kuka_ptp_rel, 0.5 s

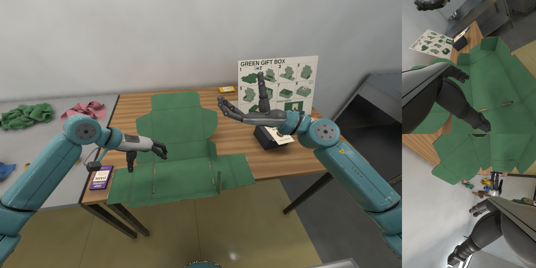R joints 16 43 -10 120 -67 28 -26, 516 -176 1125, 67 40 62, 5 81 -58, 96, tips 15 -12 123, 21 106 124, 4 107 125. L joints 43 32 -35 102 69 -79 -29, 472 123 894, -3 -3 -100, -32 95 -2, 96, tips 16 13 123, 21 -105 124, 4 -106 125. Torso joints 304. Base. Head -8 47. Camera 148 -12 1359, 67 -10 -73, -15 -99 0

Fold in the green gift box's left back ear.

R: PTP_REL {A1 15.07, A2 11.77, A3 -22.39, A4 1.89, A5 5.04, A6 -37.32, A7 29.26}
L: PTP_REL {A1 -5.14, A2 2.92, A3 7.72, A4 -3.68, A5 5.61, A6 3.60, A7 8.26}
